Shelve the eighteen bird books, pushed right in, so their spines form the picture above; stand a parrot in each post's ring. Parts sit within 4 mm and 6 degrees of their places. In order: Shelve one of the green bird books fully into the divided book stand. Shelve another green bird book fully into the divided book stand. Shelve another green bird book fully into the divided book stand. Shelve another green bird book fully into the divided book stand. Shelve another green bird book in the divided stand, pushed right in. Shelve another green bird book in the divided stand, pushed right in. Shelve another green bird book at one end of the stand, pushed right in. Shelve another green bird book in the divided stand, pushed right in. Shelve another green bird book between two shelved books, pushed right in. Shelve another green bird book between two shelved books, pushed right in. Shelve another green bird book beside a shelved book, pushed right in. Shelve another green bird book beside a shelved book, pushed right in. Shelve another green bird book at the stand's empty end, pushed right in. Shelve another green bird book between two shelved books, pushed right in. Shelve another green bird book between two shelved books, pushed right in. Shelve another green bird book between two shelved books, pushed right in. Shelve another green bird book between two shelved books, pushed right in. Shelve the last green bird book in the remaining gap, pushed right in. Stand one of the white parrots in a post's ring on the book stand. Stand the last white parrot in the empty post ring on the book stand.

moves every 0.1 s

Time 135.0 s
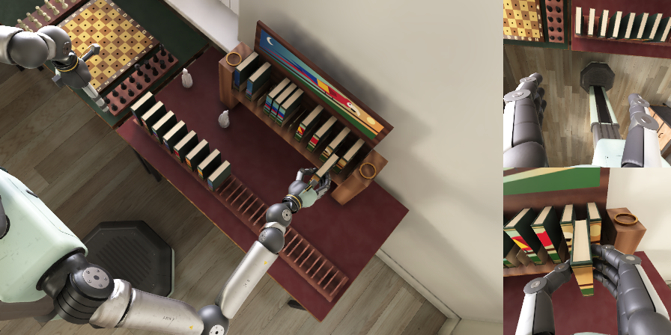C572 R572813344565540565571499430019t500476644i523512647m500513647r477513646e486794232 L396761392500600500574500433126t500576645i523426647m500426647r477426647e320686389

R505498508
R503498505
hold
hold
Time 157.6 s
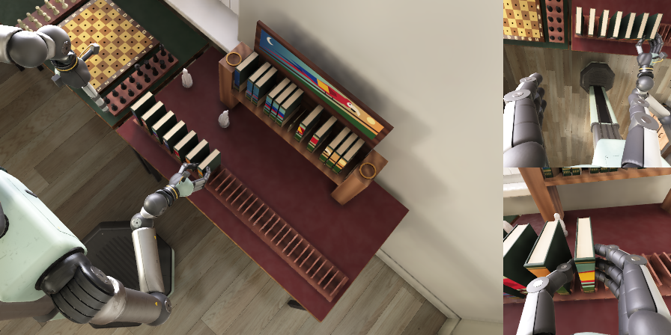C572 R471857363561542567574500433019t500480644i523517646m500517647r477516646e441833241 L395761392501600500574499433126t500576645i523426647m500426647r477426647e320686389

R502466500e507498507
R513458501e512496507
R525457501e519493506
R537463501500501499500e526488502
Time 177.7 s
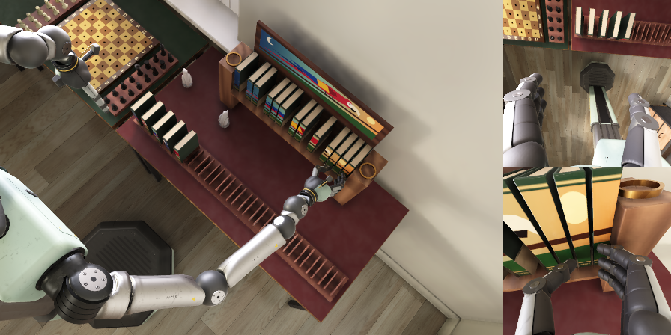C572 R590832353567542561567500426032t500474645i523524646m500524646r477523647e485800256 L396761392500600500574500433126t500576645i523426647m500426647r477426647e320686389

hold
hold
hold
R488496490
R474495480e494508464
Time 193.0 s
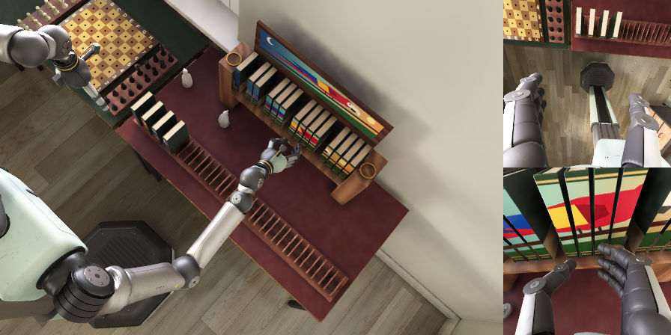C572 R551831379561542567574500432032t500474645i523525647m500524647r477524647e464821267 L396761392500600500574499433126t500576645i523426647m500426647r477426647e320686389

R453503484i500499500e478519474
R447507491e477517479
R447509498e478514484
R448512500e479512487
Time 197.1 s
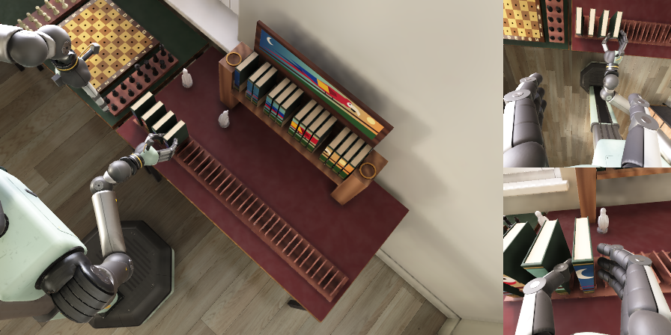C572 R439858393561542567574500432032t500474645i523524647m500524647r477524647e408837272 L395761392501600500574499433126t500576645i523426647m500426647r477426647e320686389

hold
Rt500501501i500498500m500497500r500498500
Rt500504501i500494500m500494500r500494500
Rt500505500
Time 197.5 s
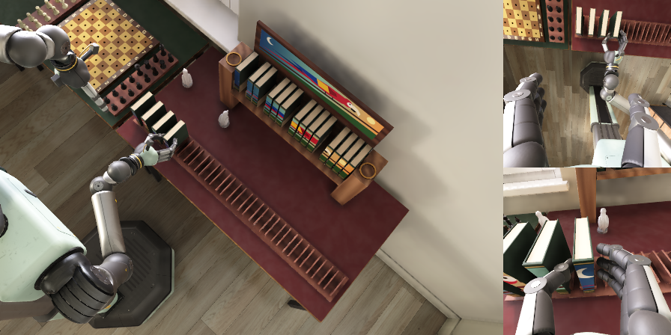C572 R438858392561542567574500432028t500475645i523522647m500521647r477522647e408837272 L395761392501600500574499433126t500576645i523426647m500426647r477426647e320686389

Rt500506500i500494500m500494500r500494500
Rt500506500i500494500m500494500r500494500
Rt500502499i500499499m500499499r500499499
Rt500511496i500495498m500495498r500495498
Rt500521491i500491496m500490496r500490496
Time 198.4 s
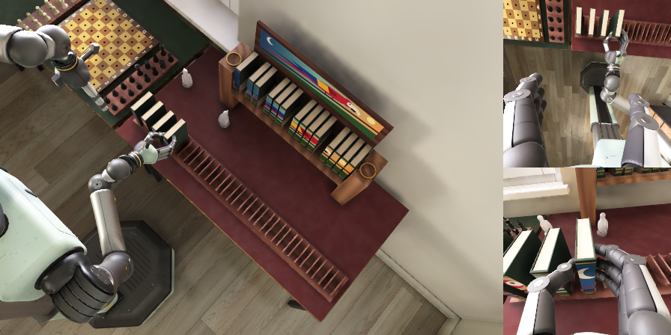C572 R439851393561542567574500432019t500480645i523517647m500517647r477517646e409836273 L395761392501600500574499433126t500576645i523426647m500426647r477426647e320686389

R518457506e520495519
R529462509e521494519
R538468511500501499500e521493518
R541471512e522493517
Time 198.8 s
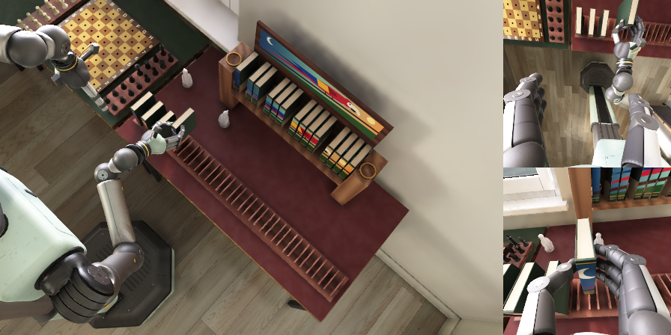C572 R451835397562542566573499432019t500480645i523517647m500517647r477517646e418834281 L395761392501600500574499433126t500576645i523426647m500426647r477426647e320686389

R540471512501501498500e522492516
R539472512e521491516
R539471512e521490516
R540471511501500499500e521489516
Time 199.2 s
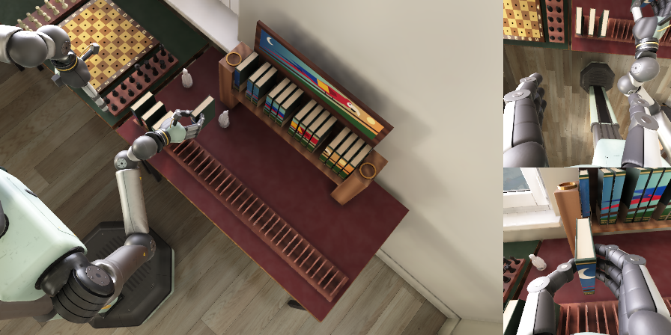C572 R469823403563541566573498432019t500480645i523517647m500517647r477517646e427830289 L395761392501600500574499433126t500576645i523426647m500426647r477426647e320686389

R539472511501501499500e520488515
R534476510
R528481510
R522487511501500499500
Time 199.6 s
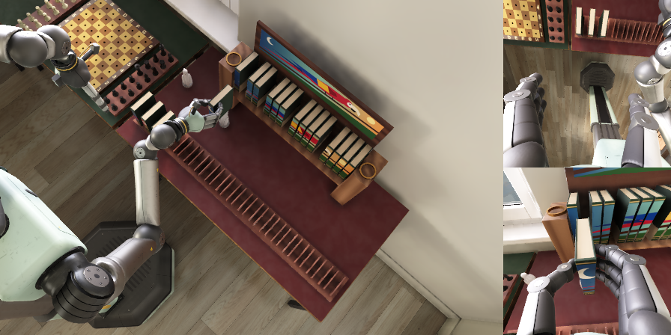C572 R484814409564541565572498431019t500480645i523517647m500517647r477517646e434825295 L395761392501600500574499433126t500576645i523426647m500426647r477426647e319686389

R518493512
R515496512
R510498511
R506498507
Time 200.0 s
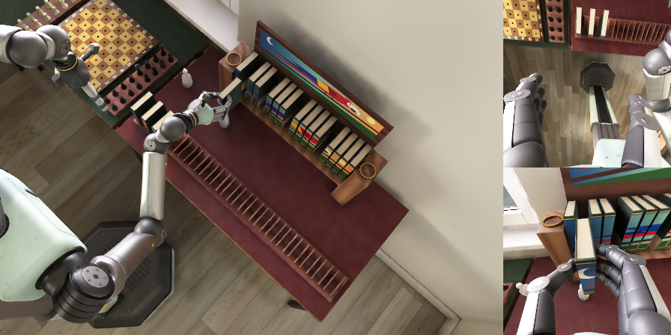C572 R491812415564540566572498431019t500480645i523517647m500517647r477517646e435822299 L395761392501600500574499433126t500576645i523426647m500426647r477426647e319686389

R504498503
R502498500
hold
hold
hold
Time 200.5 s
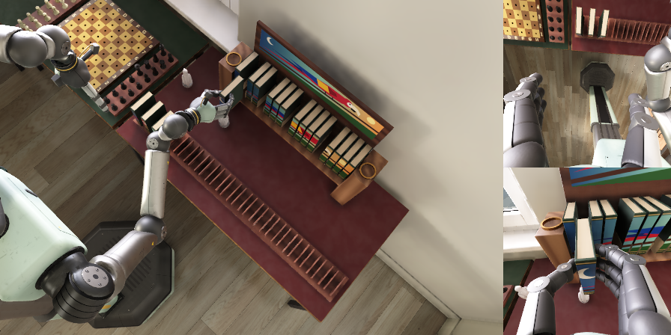C572 R492812416564540566572498431019t500480645i523517647m500517647r477517646e435821300 L395761392501600500574499433126t500576645i523426647m500426647r477426647e319686389

hold
R501498501499501500500
R503497503
R505497506
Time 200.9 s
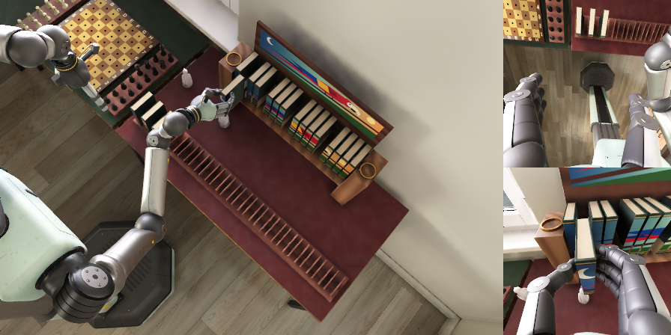C572 R493812417565541565572497430019t500480645i523517647m500517647r477517646e436820302 L395761392501600500574499433126t500576645i523426647m500426647r477426647e319686389

R507499507
R505499504
Re504497502
hold
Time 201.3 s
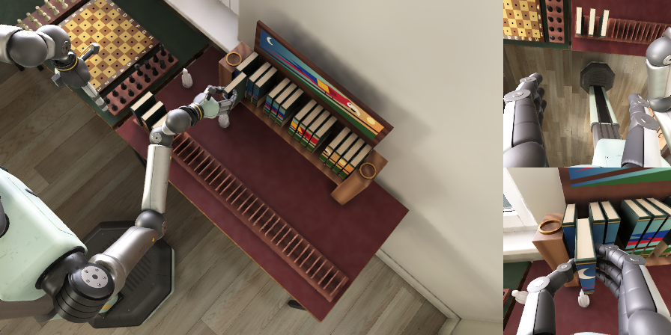C572 R495812420565541565572497430019t500480645i523517647m500517647r477517646e436819304 L395761392501600500574499433126t500576645i523426647m500426647r477426647e319686389

hold
hold
hold
R508498507
R516498516
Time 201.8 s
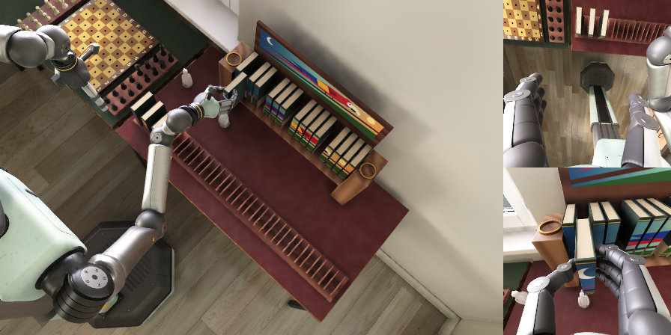C572 R496812421565541564571497430019t500480645i523517647m500517647r477517646e436818305 L395761392501600500574499433126t500576645i523426647m500426647r477426647e319686389

R518497519500500499500
R517499518
R513502513e506487511
R507505507e505492506
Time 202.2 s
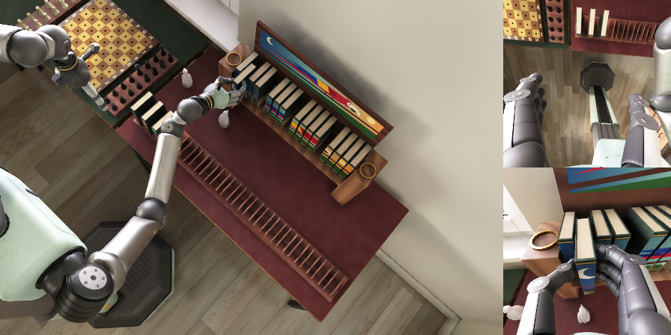C572 R504813429565541564571496430019t500480645i523517647m500517647r477517646e438811311 L395761392501600500574499433126t500576645i523426647m500426647r477426647e319686389

R503503501
hold
hold
hold
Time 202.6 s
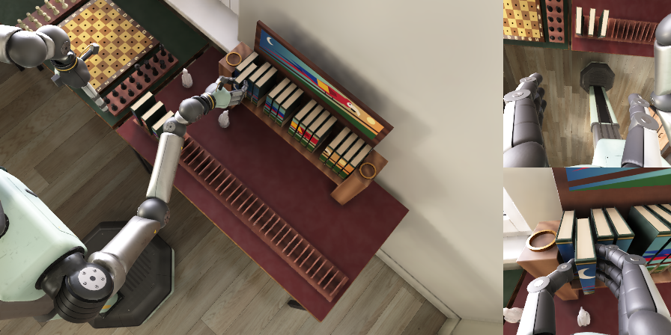C572 R505814430565540564571496430019t500480645i523517647m500517647r477517646e439811311 L395761392501600500574499433126t500576645i523426647m500426647r477426647e319686389

R500500499t500519492i500489496m500489496r500490496
Rt500507498i500496499m500496499r500497499
R500499498t500499500i500501500m500501500r500501500
hold
Ri500501500m500501500
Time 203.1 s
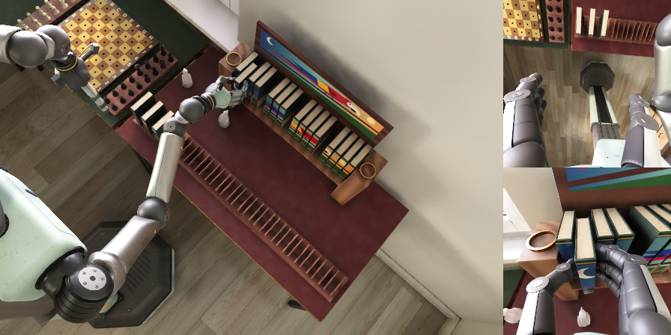C572 R505814430565540564571496430023t500478645i523519647m500519647r477518647e439811311 L395761392501600500574499433126t500576645i523426647m500426647r477426647e319686389

Rt500500499i500501500m500501500r500501500
Rt500497500i500503500m500503500r500503500
Rt500496500i500504500m500504500r500505500
Rr500503500
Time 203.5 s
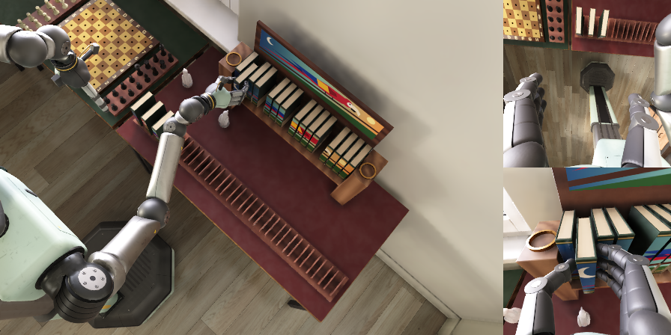C572 R505814430565540564571496430029t500475645i523522647m500522647r477522647e439811311 L395761392501600500574499433126t500576645i523426647m500426647r477426647e319686389

Rt500498500i500503500m500503500r500503500
R499501497
R494509491500499501500
R488518484500497501500
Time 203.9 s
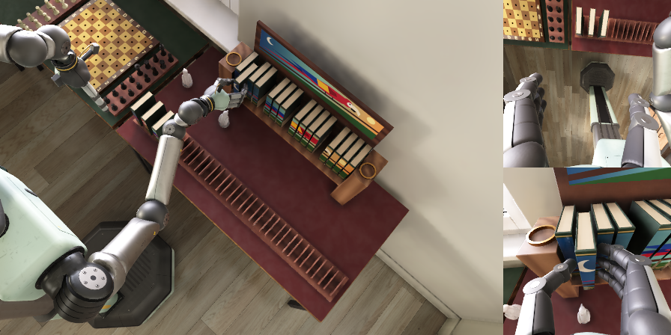C572 R503817428564541565572497431032t500474645i523524647m500524647r477524647e438812310 L395761392501600500574499433126t500576645i523426647m500426647r477426647e319686389

R483528481500495502500
R481532483501494502500
R482527494501494502500
R486518507501494501500
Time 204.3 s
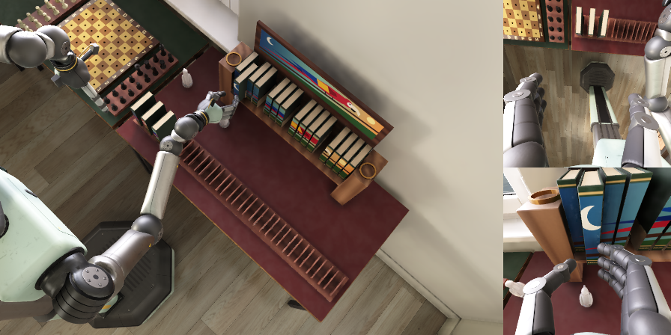C572 R495829424557542571578500438032t500474645i523524647m500524647r477524647e433822300 L395761392501600500574499433126t500576645i523426647m500426647r477426647e319686389

R497508513
R507502513e508489512
R512499513e511486514
R514499512e510486515
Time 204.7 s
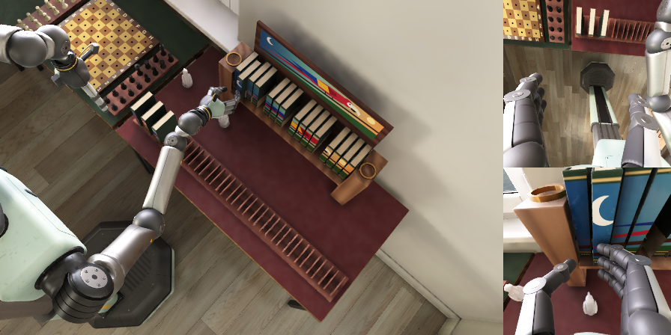C572 R497831430555542572579500439032t500474645i523524647m500524647r477524647e434818304 L395761392501600500574499433126t500576645i523426647m500426647r477426647e320686389

R511498511
R509498509i500501500
R505499505
hold
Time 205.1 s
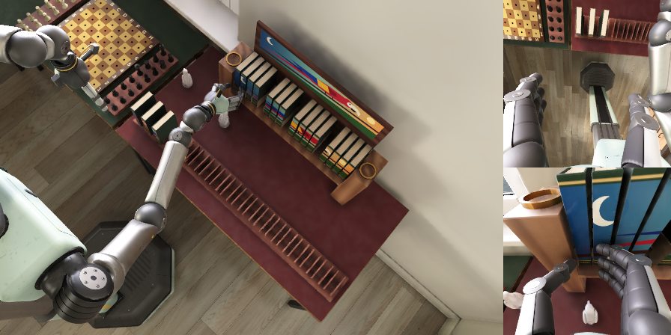C572 R500831434556542572579500439032t500474645i523523646m500524647r477524647e436815308 L395761392501600500574499433126t500576645i523426647m500426647r477426647e319686389

hold
Ri500503501
Re514496498
R502497500e525495494
Re529493493
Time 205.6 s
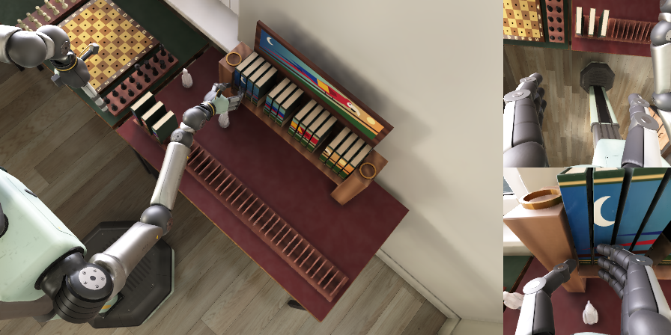C572 R500831434556542572579500439032t500474645i523523646m500524647r477524647e441814306 L395761392501600500574499433126t500576645i523426647m500426647r477426647e320686389

Ri500503502e528491494
R501497500e528488494
Re527486495
Re526485497
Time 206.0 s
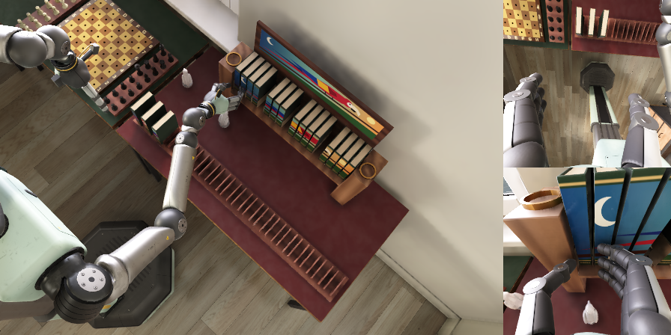C572 R500831434556542572579500439032t500474645i523524646m500524647r477524647e453810303 L395761392501600500574499433126t500576645i523426647m500426647r477426647e320686389

R502497501e525483498
R501497500e523483498
R493496491e518493490
R481495479e512506480
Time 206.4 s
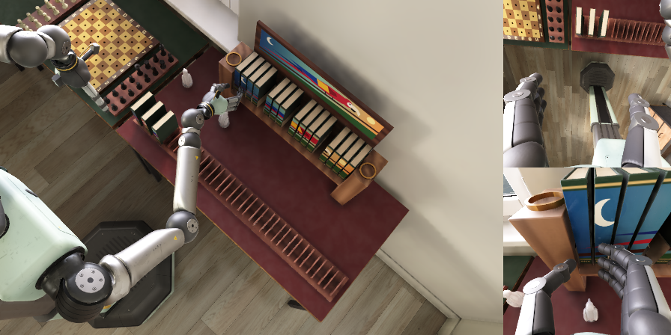C572 R499831432556542572579500439032t500474645i523525647m500524647r477524647e462805300 L395761392501600500574499433126t500576645i523426647m500426647r477426647e320686389

R467498470i500499500e507513475
R458500468500501500500i500498499e504512478
R453503469e502509484
R451505472500502500500e502504492
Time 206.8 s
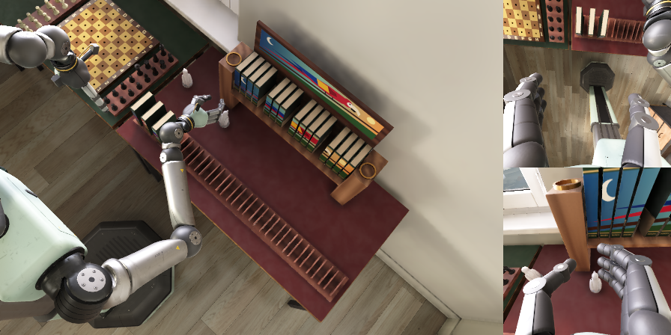C572 R480831418556542571579500438032t500474645i523524647m500524647r477524647e465810290 L395761392501600500574499433126t500576645i523426647m500426647r477426647e319686389

R451507474e502499499
R452507475500502500500e503493507
R450507474500503500500e505483517
R450506473e505473529
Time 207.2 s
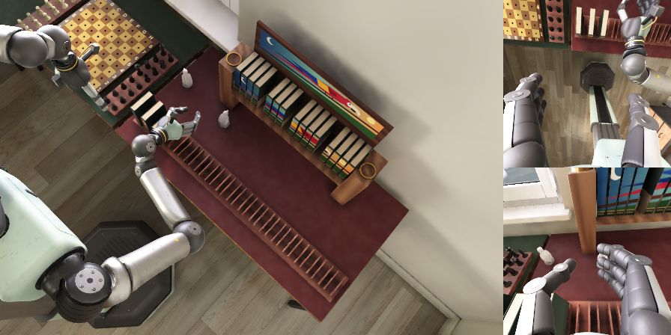C572 R459834407558542570577500436032t500474645i523524647m500524647r477524647e467807293 L395761392500600500574499433126t500576645i523426647m500426647r477426647e320686389

R453506475500502500500e500465539
R455506476e494454549
R455508478499502501500e485446554
R455512478499503500500e477453547
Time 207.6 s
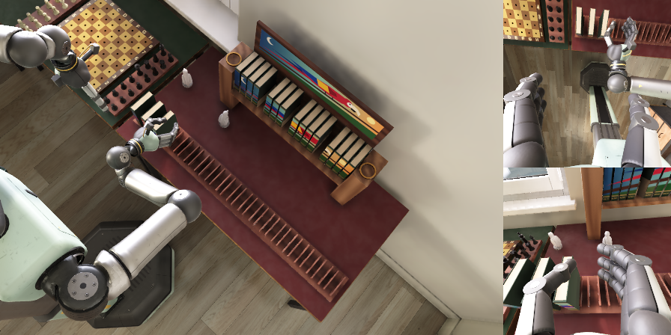C572 R440838398560542568575501434032t500474645i523524647m500524647r477524647e465787313 L395761392500600500574499433126t500576645i523426647m500426647r477426647e320686389

R454518480e470475535
R457527485e466504521
R464533493e468525508
R475532500e475534498
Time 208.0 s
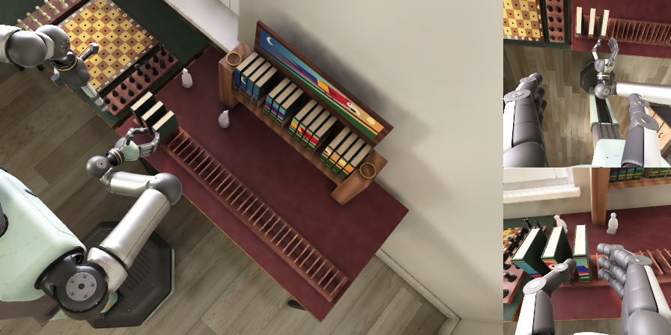C572 R423850394561542567574500433032t500474645i523524647m500524647r477524647e451784324 L395761392501600500574499433126t500576645i523426647m500426647r477426647e320686389

R486525503500501501500e485530493
R496513503
R501503501
hold
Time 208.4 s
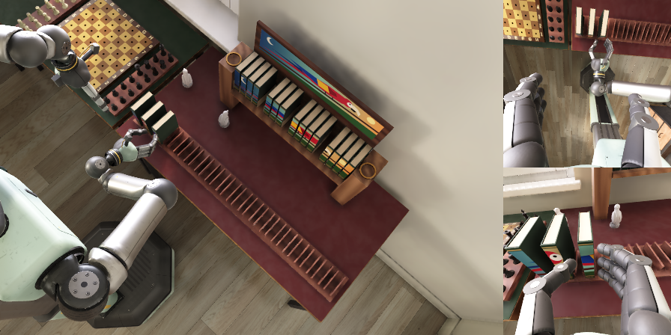C572 R421856395561542567574500432032t500474645i523524647m500524647r477524647e447792322 L395761392501600500574499433126t500576645i523426647m500426647r477426647e320686389

hold
R500498499
hold
R503500501
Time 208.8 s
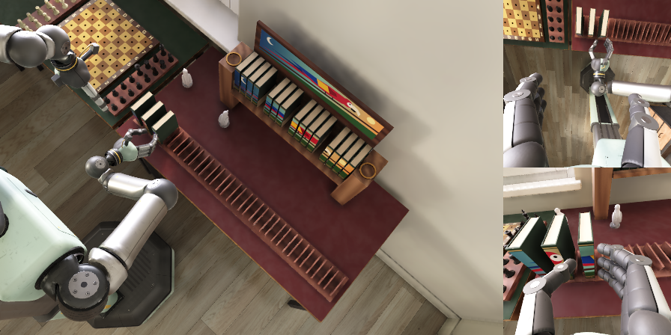C572 R421856395561542567574500433032t500474645i523524647m500524647r477524647e447792322 L395761392501600500574499433126t500576645i523426647m500426647r477426647e320686389

R510504507
R516505512
R517504514
R513501511e501519485
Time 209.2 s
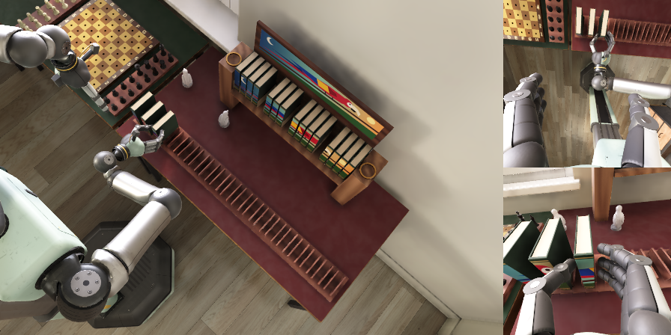C572 R427858401561543567574500432032t500474645i523524647m500524647r477524647e449798316 L395761392501600500574499433126t500576645i523426647m500426647r477426647e320686389

R507500505
hold
hold
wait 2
Rt500501500i500498500m500497500r500498500
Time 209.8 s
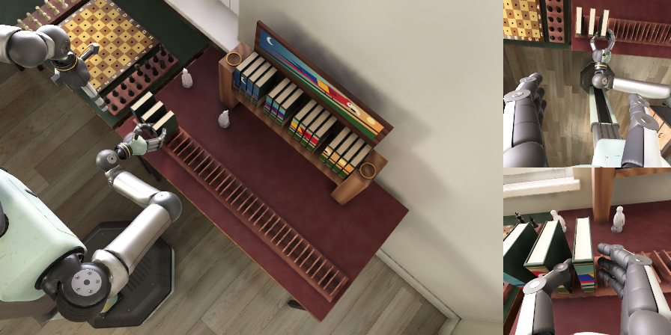C572 R428858402561542567574500433032t500474645i523524647m500524647r477524647e449801314 L395761392501600500574499433126t500576645i523426647m500426647r477426647e320686389

Rt500505500i500495500m500494500r500495500
Ri500495500r500495500
Rt500505500i500495500m500494500r500495500
Rt500499500i500495500m500494500r500495500
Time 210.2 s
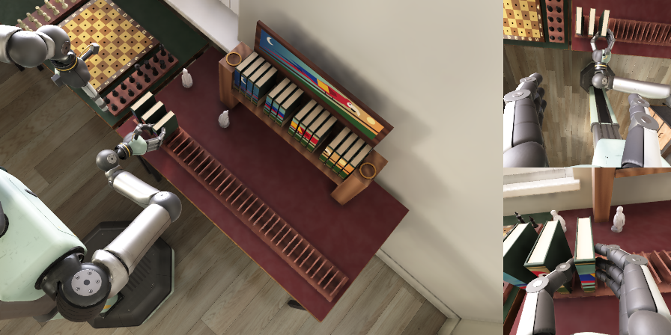C572 R428858402561542567574500433023t500478645i523519647m500518647r477519647e449801315 L395761392501600500574499433126t500576645i523426647m500426647r477426647e320686389

Ri500495500m500498499r500495500
Ri500494500r500494500
Rt500501499i500499499m500498499r500499499
Rt500511496i500496498m500494498r500496498
